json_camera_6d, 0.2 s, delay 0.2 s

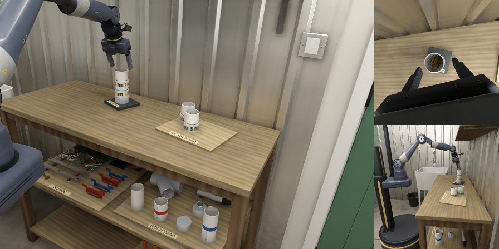R -289 -260 1242, 5 71 70, 95 18 -26, 78. Base. Camera 490, 7 -91 -42
{"arm": {"position": [-0.289, -0.260, 1.242], "rotation": [0.310, -0.679, 0.665, 0.949, 0.183, -0.256], "gripper": 0.078}, "base": [0.000, 0.000, 0.000]}

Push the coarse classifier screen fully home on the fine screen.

{"arm": {"position": [-0.212, -0.248, 1.193], "rotation": [0.373, -0.694, 0.616, 0.922, 0.206, -0.328], "gripper": 0.078}, "base": [0.000, 0.000, 0.000]}
